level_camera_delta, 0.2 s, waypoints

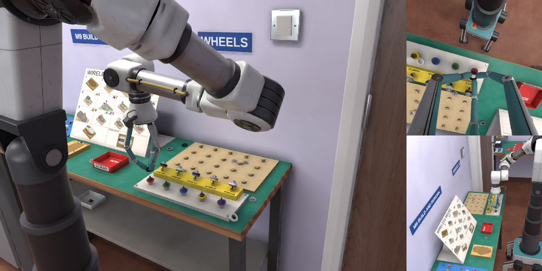R -186 469 862, 0 100 0, -70 0 72, 11, tips 0 -13 199, 9 6 198, -10 6 198. Camera 545, -2 40 92, 100 5 0

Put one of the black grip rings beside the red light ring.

R498508500500500500489t500508498i490494496m510494496
